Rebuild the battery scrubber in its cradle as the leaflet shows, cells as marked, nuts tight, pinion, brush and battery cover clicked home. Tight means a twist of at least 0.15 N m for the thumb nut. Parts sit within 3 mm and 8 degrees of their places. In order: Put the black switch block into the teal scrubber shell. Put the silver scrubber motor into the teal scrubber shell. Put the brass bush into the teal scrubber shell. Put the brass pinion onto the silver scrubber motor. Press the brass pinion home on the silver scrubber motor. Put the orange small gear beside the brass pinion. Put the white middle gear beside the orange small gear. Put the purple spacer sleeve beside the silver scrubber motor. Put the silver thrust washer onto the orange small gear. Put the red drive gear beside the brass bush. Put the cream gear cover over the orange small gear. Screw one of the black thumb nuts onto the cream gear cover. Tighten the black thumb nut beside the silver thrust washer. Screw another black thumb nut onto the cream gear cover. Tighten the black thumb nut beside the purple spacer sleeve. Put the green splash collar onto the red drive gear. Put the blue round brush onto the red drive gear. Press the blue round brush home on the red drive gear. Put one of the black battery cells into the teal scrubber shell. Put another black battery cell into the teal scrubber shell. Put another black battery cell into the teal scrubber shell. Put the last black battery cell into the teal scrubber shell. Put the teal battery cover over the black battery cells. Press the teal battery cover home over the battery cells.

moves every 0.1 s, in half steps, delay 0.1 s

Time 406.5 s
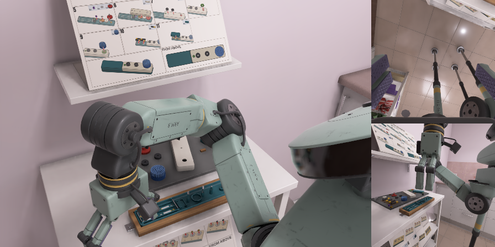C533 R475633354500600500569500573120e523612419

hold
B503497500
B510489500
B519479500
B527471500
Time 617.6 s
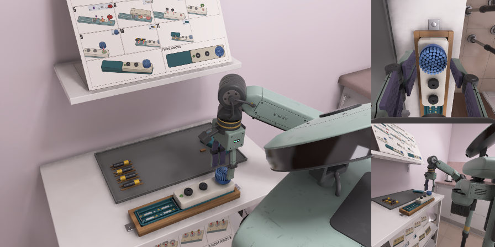C533 R531661438500600500545500411053e612637419

hold
hold
R500500500500500500461
hold
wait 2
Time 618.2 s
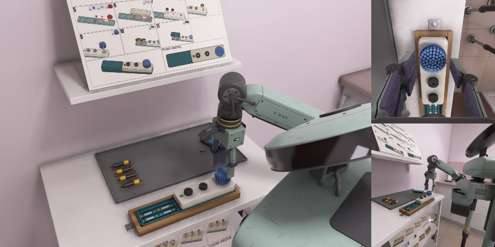C533 R531660438500600500545500411049e612636419

hold
hold
hold
hold
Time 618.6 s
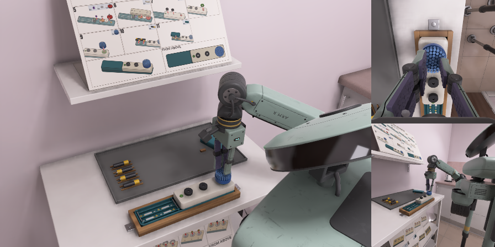C533 R531660438500600500545500411015e612636419

R498502499
R498506499
R500510500
R499510502
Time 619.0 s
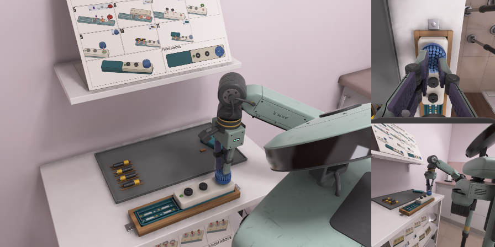C533 R531661437500600500545500411014e612636419

R499508502
hold
R500504500
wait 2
R500512500
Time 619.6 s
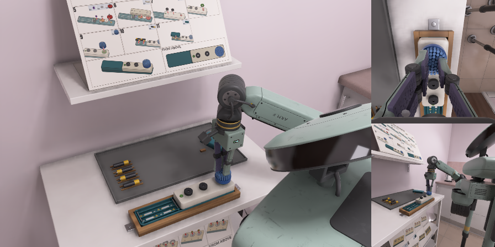C533 R531662438500600500545500411014e612637420

R500520500
R500526500
R500532500
R499536502
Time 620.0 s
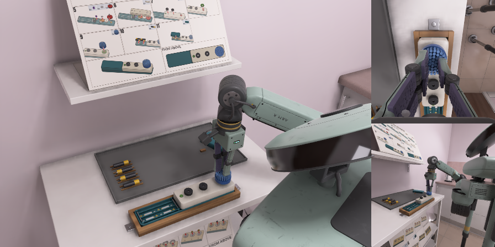C533 R531662437499600501545501411014e612637420

R499538502
hold
R499536502
R499528502
R499518502
R499510502
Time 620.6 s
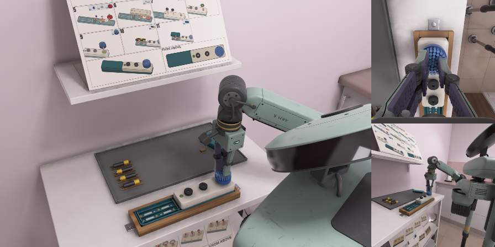C533 R531662437500600501545501411014e612638420

R500504500
R500502500
hold
hold
R500492500500500500505
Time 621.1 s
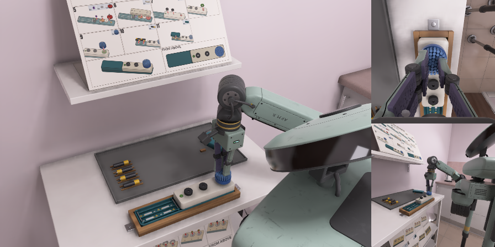C533 R531662438500600500545500411014e612637420

R494484500
R469482502500500503500e473490525
R439488506502500504500e454498550
R410502509502500507500e438498563
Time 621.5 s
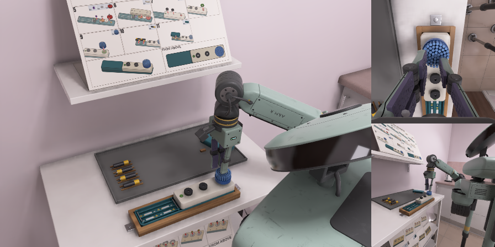C533 R527659438499600500545501411019e610636421

R393514510502500510500e428500565
R380526510502500513500
R373532512503500515500e419506560
R370536512504500517500e417510555
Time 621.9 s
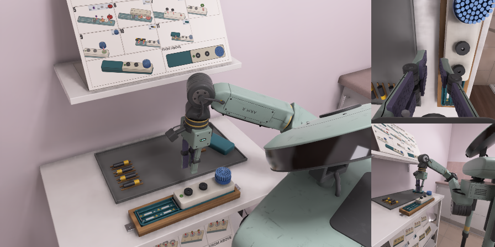C533 R504662440492600502545505411019e595635434

R370538512506502518500e420508547
R373538512506502518500
R382536511507500517500
R396532510505500515500e428532538
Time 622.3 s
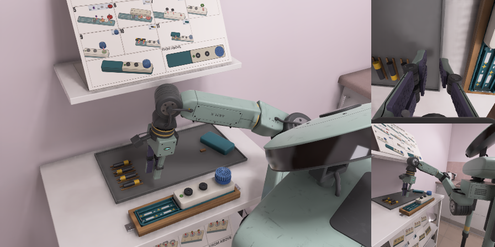C533 R478670442482598504543512411019e578636444

R414526508504500514500e437542536
R451516505502500510500e466530521
hold
hold
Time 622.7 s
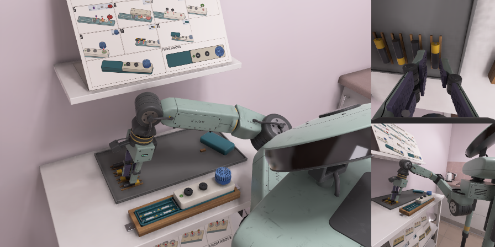C533 R464674443475597506543517411019e565642450

hold
hold
hold
R500512500500502500500
R499524502498502496500
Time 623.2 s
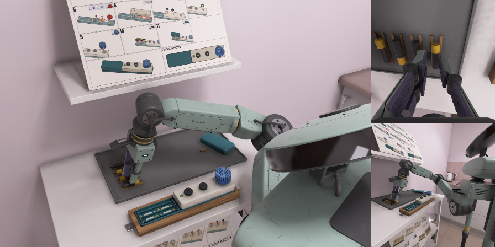C533 R464674443474596507542518411019e565642450

R495530503491502471500
R490524502486500449500
R490512499490500460500
R498504499496500483500
